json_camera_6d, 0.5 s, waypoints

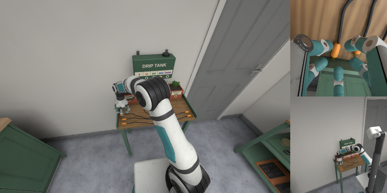R -193 128 843, -3 77 64, -53 53 -66, 41, tips 0 -28 146, 27 -8 147, 17 23 147, -17 23 147, -27 -9 147. Base. Camera 732, 0 -73 -68
{"arm": {"position": [-0.193, 0.128, 0.843], "rotation": [0.850, 0.357, -0.388, -0.527, 0.533, -0.662], "gripper": 0.041, "thumb": [0.000, -0.028, 0.146], "index": [0.027, -0.008, 0.147], "middle": [0.017, 0.023, 0.147], "ring": [-0.017, 0.023, 0.147], "little": [-0.027, -0.009, 0.147]}, "base": [0.000, 0.000, 0.000]}

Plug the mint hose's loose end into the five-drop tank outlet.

{"arm": {"position": [-0.190, 0.160, 0.866], "rotation": [0.851, 0.388, -0.355, -0.519, 0.513, -0.684], "gripper": 0.041, "thumb": [0.000, -0.029, 0.147], "index": [0.027, -0.009, 0.147], "middle": [0.017, 0.023, 0.147], "ring": [-0.017, 0.023, 0.147], "little": [-0.027, -0.008, 0.147]}, "base": [0.000, 0.000, 0.000]}
